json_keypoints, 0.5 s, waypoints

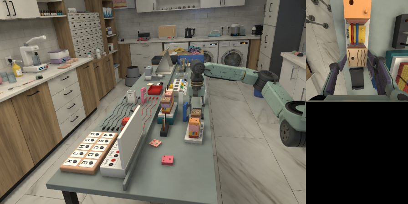R 716 -59 117, 0 0 -100, 90 44 0, 56. Base. Camera 171 870 631, 63 -67 -39, -74 -66 -6
{"arm": {"points": [715.8, -59.1, 236.8, 681.8, -75.4, 116.8, 749.8, -42.4, 116.8]}, "base": [0.0, 0.0, 0.000]}

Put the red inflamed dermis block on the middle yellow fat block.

{"arm": {"points": [716.1, -54.5, 250.4, 679.1, -72.3, 130.4, 753.0, -36.4, 130.4]}, "base": [0.1, -0.2, 0.000]}
